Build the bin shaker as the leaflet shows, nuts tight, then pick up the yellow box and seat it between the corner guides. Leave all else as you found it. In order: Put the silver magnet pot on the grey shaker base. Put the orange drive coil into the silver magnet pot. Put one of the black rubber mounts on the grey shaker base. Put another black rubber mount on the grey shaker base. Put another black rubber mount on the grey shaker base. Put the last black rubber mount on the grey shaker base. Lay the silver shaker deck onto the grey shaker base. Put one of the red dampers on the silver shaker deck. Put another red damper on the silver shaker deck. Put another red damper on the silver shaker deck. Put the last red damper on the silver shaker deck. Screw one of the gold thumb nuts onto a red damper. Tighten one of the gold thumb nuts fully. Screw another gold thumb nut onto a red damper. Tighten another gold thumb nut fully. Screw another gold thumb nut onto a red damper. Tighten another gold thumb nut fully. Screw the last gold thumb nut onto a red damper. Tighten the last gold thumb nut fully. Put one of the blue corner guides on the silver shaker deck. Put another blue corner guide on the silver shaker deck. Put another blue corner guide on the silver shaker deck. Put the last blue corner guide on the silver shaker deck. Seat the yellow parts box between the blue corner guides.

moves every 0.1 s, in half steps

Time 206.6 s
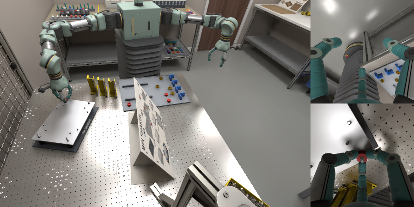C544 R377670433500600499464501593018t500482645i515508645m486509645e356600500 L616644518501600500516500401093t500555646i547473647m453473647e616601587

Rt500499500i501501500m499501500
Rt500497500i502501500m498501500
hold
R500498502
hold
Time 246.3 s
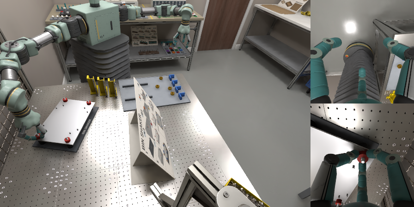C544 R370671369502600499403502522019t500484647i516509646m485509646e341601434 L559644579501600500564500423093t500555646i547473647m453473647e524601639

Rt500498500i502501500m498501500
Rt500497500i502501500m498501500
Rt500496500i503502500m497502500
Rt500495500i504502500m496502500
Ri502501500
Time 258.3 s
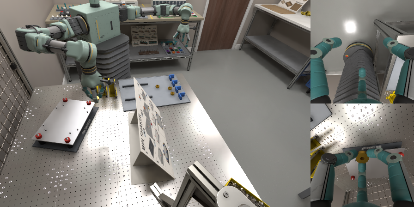C544 R432639400500600501431501427022t500481646i517509645m484509646e368582429 L559644583501600500566500425093t500555646i547473647m453473647e522601642

R413520387500484500500i486492493
R413524388498484500500
R416532390498486500500
R418540394498486500500
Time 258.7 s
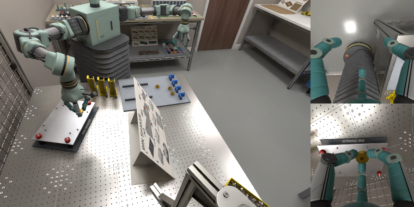C544 R418643382500600501438501422022t500481646i517509645m484509646e365585429 L559644583501600500566500425093t500555646i547473647m453473647e522601642

R424554401498486500500
R430566412498486500500
R449568437498490500500
R468560461
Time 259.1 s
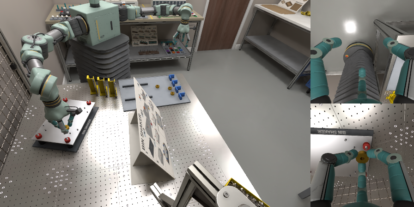C544 R406654366500600501444501417022t500481646i517509645m484509646e371591427 L559644583501600500566500425093t500555646i547473647m453473647e522601642

R485538485
hold
R498502502
hold
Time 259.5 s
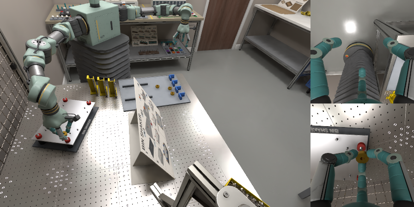C544 R404659364500600501445501417022t500481646i517509645m484509646e373594427 L559644583501600500566500425093t500555646i547473647m453473647e522601642

hold
hold
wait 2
R501496506
hold
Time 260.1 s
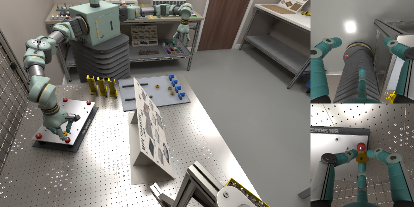C544 R404659364500600500445500417022t500481646i517509645m484509646e373594427 L559644583501600500566500425093t500555646i547473647m453473647e522601642

hold
hold
R497510507500498498500
R498522509
R496528509
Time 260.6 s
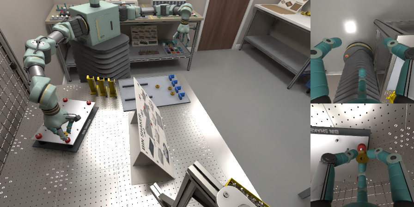C544 R405660364500600500445500416022t500481646i517509645m484509646e372595427 L559644583501600500566500425093t500555646i547473647m453473647e522601642

R497526507
R497520505
R499516504
R499508504
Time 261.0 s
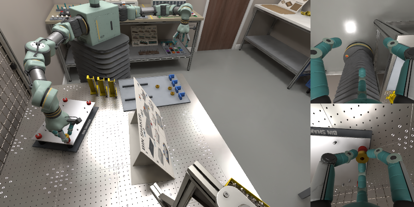C544 R404665365500600500445501416022t500481646i517509645m484509646e371597427 L559644583501600500566500425093t500555646i547473647m453473647e522601642

Ri487490493
hold
hold
R498498502500546500500
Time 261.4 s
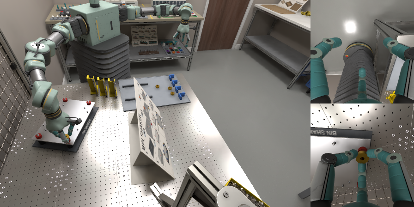C544 R404666365501600500445501417022t500481646i517509646m484509646e371597427 L559644583501600500566500425093t500555646i547473647m453473647e522601642

R498498502502594500500
R499498504502630500500
R499498504500640500500
R498498502500644500500
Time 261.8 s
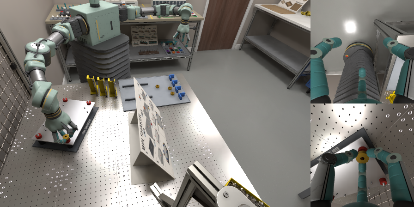C544 R404666365501600500404501472022t500481646i518508646m484509646e371598427 L559644583501600500566500425093t500555646i547473647m453473647e522601642

R498498502500644500500
R498498502500646500500
R498498502500644502500i485492493m512491493
R498498502500646502500
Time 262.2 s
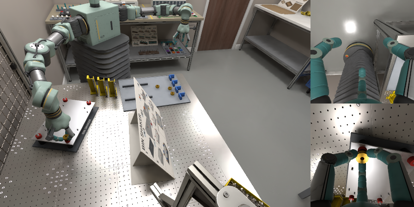C544 R404666365501600500409501542022t500481646i518508646m484509646e370599427 L559644583501600500566500425093t500555646i547473647m453473647e522601642

R498498502500644500500
R498498502500646500500
R498498502500644500500
R498498502502646500500
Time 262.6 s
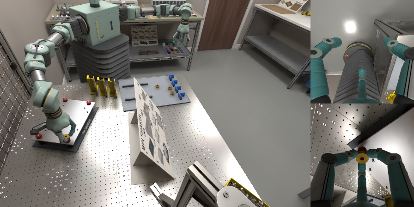C544 R405666365500600500480500598022t500481646i517509646m483509646e370599427 L559644583501600500566500425093t500555646i547473647m453473647e522601642

R498498502502646500500
R498498502502646500500
R498498502500644502500
R499498504500644502500
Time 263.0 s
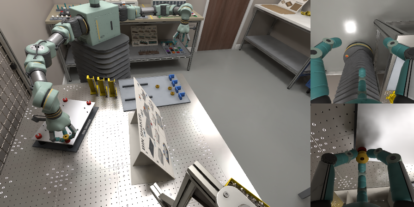C544 R405666365500600500559500581022t500481646i517509646m483509646e371600427 L559644583501600500566500425093t500555646i547473647m453473647e522601642

R499498504500644502500
R498498502500646500500e513500502
R496498503502646500500
R498498502500644500500
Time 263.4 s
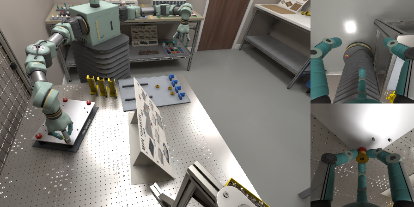C544 R405666365500600501599500511022t500481646i517509646m483509646e371600427 L559644583501600500566500425093t500555646i547473647m453473647e522601642

R499498504500644500500
R499498504500644500500
R497498505502646500500
R499498504502646500500i487490493m514492493
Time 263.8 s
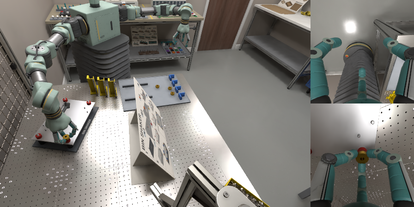C544 R404666365500600501575500434022t500481646i517509646m483509646e371601427 L559644583501600500566500425093t500555646i547473647m453473647e522601642

R499498504502638500500t500509496i490493495m511494495
R499498504500600500500t500503499i496497499m504498499
R499498504500558500500t500499500i500501500m499500500
Rt500498500i501501500m498500500
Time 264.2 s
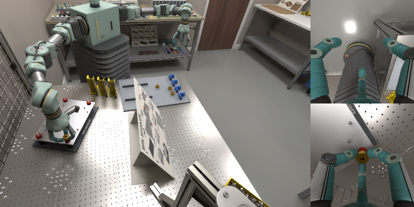C544 R404666365501600501530501405025t500480646i518510647m482510646e371601427 L559644583501600500566500425093t500555646i547473647m453473647e522601642

Rt500497500i502501500m497501500
R498498502500502500500t500497500i502501500
hold
Rt500498500i502501500m498501500
Ri502501500
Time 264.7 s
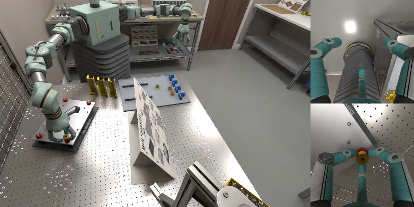C544 R404666365501600501528501404031t500476646i521511647m479511646e371602427 L559644583501600500566500425093t500555646i547473647m453473647e522601642

R498496502500474500500t500498500i502501500m498501500
R498496502500430500500i501501500m499501500
R499494504498390500500i501501500
R499494504498366498500
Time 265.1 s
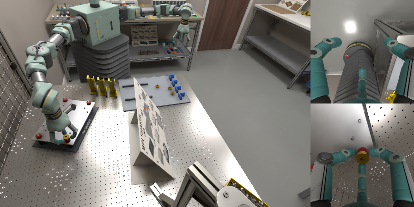C544 R404666365500600501564501423035t500474646i522513647m478512646e371601427 L559644583501600500566500425093t500555646i547473647m453473647e522601642

R499494504500358498500
R498496502500356500500
R498496502500356500500
R500496502498356500500
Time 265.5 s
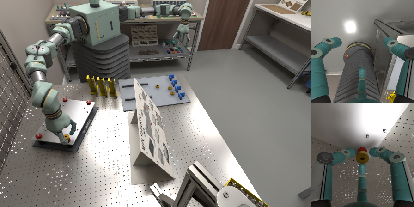C544 R404666365500600501599500484035t500474646i522513647m478513646e371600427 L559644583501600500566500425093t500555646i547473647m453473647e522601642

R499496504498356498500
R499496504500356498500
R499496504500356498500
R498496502500356500500
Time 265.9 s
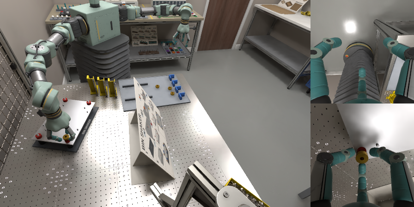C544 R404666365500600501572499569035t500474646i522513647m478513646e371600427 L559644583501600500566500425093t500555646i547473647m453473647e522601642

R498498502498356500500
R498498502498356500500
R499498504498354498500
R498496502500354498500
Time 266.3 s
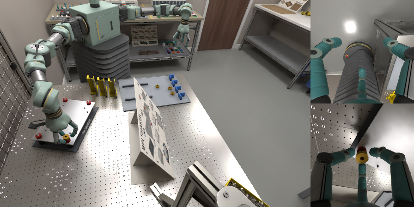C544 R405666365500600500497500600035t500474646i522513647m478513646e371599427 L559644583501600500566500425093t500555646i547473647m453473647e522601642

R498496502500356498500
R498496502500356500500
R499496504498356500500
R498496502498356498500
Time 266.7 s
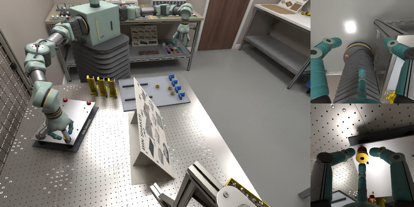C544 R405666365500600500425500566035t500474646i522513647m478513646e371599427 L559644583501600500566500425093t500555646i547473647m453473647e522601642

R498496502498356498500
R498498502500356498500
R499498504500354500500
R499498504500354500500
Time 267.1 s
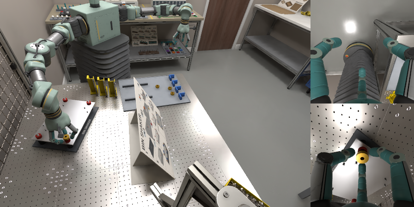C544 R405666365501600500401501489035t500474646i522513647m478513646e371599427 L559644583501600500566500425093t500555646i547473647m453473647e522601642

R499496504498356500500
R498496502498356498500
R498496502500356498500t500507500i496498500m504498500
R498496502500356498500t500510500
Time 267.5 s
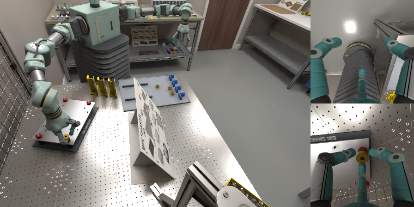C544 R404666365501600500433501426033t500476646i522512647m479512646e371598427 L559644583501600500566500425093t500555646i547473647m453473647e522601642

R498496502500382500500t500504500i496498500m504498500
R498498502500428500500t500499500i496497500m504498500
R496498503500494500500i496497500m500501500
R499498504500560500500t500502499i499499499m501500499
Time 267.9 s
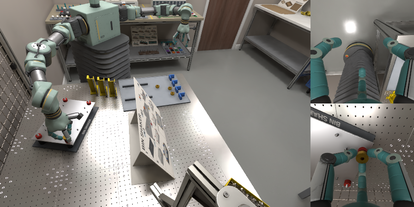C544 R405666365501600501473501404026t500479646i518510647m481511647e372598427 L559644583501600500566500425093t500555646i547473647m453473647e522601642

R499498504500610500500t500507497i493496496m507496496
R497498505500634502500t500510496i488494493m512492494
R496496503500642500500t500510496i487493493m513492494e506498499
R498496502500644500500t500511496i485493493m513492494
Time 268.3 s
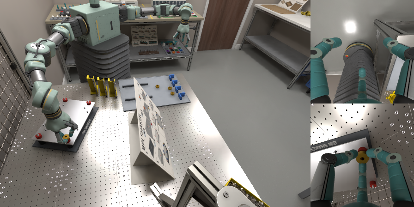C544 R405666365501600501421501439022t500481646i517508646m484510645e371598427 L559644583501600500566500425093t500555646i547473647m453473647e522601642

R498496502500646500500t500512495i483493492m514491493
R499496504500646500500
R499496504500646500500i484493492
R499496504500646500500
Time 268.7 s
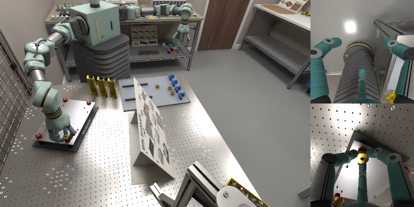C544 R405666365501600500404501528022t500482646i517508646m484510646e370598427 L559644583501600500566500425093t500555646i547473647m453473647e522601642

R499496504502646500500
R499496504502646500500
R499496504502646502500
R499496504500644502500
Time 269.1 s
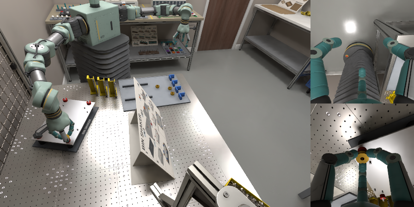C544 R405666365501600500456500590022t500481646i517508646m484510646e370599427 L559644583501600500566500425093t500555646i547473647m453473647e522601642

R499496504500644502500
R499496504500644500500
R499496504500646500500
R499496504500646500500
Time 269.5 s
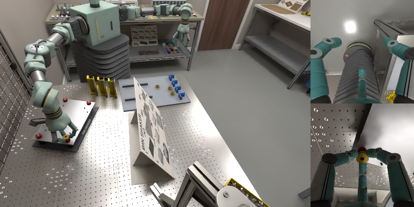C544 R404666365500600500536500593022t500481646i517508646m484510646e370599427 L559644583501600500566500425093t500555646i547473647m453473647e522601642

R499496504502646500500
R499496504502646500500
R499496504502646500500
R499496504500644502500
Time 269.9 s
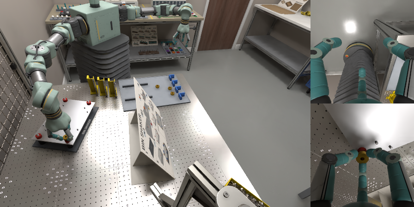C544 R404666365500600501589500545022t500482646i517508646m484510646e371600427 L559644583501600500566500425093t500555646i547473647m453473647e522601642

R499496504500644502500i484494492m514490492
R499496504500644500500
R499496504500646500500e513498502
R498496502502646500500
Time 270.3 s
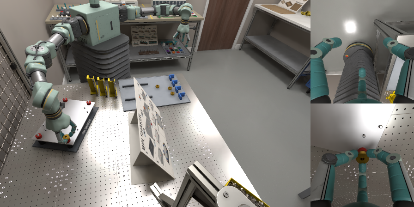C544 R404666365500600501589500455022t500482646i517509646m484510646e371601427 L559644583501600500566500425093t500555646i547473647m453473647e522602642

R498496502502646500500
R498496502500646500500
R498496502500622500500t500506498i492497497m507495497
R498496502500580500500t500501500i499500500m501500500
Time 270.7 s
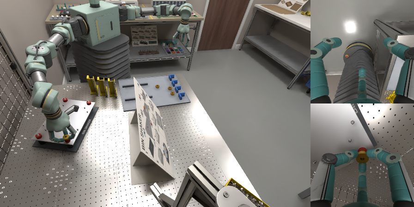C544 R404666365501600501533501405022t500481646i517509646m484510646e371601427 L559644583501600500566500425093t500555646i547473647m453473647e522602642

R498496502500538500500t500499500i501501500m499501500
Rt500498500i502502500m498501500
Rt500497499i503502499m497501499
R499498504m497501500
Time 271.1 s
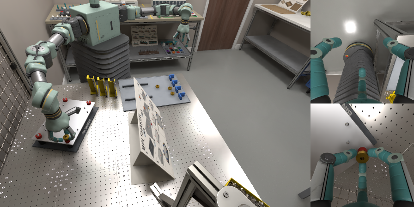C544 R404666365501600501523501403028t500478646i520511646m481512646e371601427 L559644583501600500566500425093t500555646i547473647m453473647e522602642

Rt500498500i502501500
Rt500498500i501501500m498501500
R498496502500492500500t500498501i501501501
R498496502500454500500t500498501i501501501m498500501
